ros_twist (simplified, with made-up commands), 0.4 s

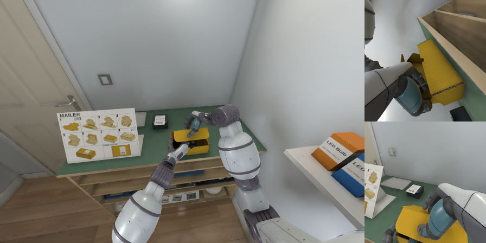R 647 -141 1063, 6 47 -88, 100 -1 7, 45, tips 22 24 153, 30 89 154, 6 91 155. L 662 -69 987, 99 12 -9, -12 99 -11, 27, tips 21 -31 153, 30 -78 154, 6 -78 154. Base. Camera 151 -15 1530, 77 -14 -62, -18 -98 0

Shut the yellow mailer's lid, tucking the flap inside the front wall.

right_twist: {linear: {x: 0.000, y: 0.000, z: 0.000}, angular: {x: 0.00, y: 0.00, z: 0.00}}
right_gripper: {position: 0.045}
right_thumb: {thumb_x: 0.000, thumb_y: -0.006, thumb_z: 0.001}
right_index: {index_x: 0.000, index_y: 0.000, index_z: 0.000}
right_middle: {middle_x: 0.000, middle_y: 0.000, middle_z: 0.000}
left_twist: {linear: {x: -0.141, y: 0.063, z: 0.013}, angular: {x: -0.13, y: 0.09, z: -0.05}}
left_gripper: {position: 0.024}
left_thumb: {thumb_x: 0.000, thumb_y: -0.003, thumb_z: -0.001}
left_index: {index_x: 0.000, index_y: 0.000, index_z: 0.000}
left_middle: {middle_x: 0.000, middle_y: 0.000, middle_z: 0.000}
cmd_vel: {linear: {x: 0.000, y: 0.000}, angular: {z: 0.000}}
